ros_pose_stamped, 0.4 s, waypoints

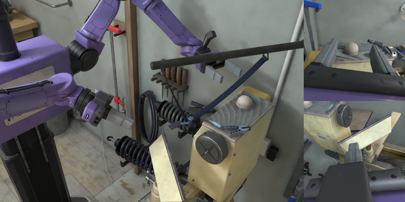R 461 132 1204, 79 46 -42, 50 -87 0, 0. L 550 502 1244, 96 -26 -5, -26 -97 0, 72. Camera 946 -262 1739, -57 57 -59, 71 70 0
right_pose: {position: {x: 0.4607, y: 0.1316, z: 1.2039}, orientation: {x: -0.812, y: -0.218, z: -0.522, w: 0.141}}
right_gripper: {position: 0.0000}
left_pose: {position: {x: 0.5499, y: 0.5024, z: 1.2439}, orientation: {x: 0.719, y: -0.096, z: 0.682, w: 0.090}}
left_gripper: {position: 0.0718}

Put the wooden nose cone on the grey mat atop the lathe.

right_pose: {position: {x: 0.4608, y: 0.1314, z: 1.2042}, orientation: {x: -0.812, y: -0.218, z: -0.522, w: 0.141}}
right_gripper: {position: 0.0005}
left_pose: {position: {x: 0.5388, y: 0.5053, z: 1.2493}, orientation: {x: 0.719, y: -0.097, z: 0.682, w: 0.090}}
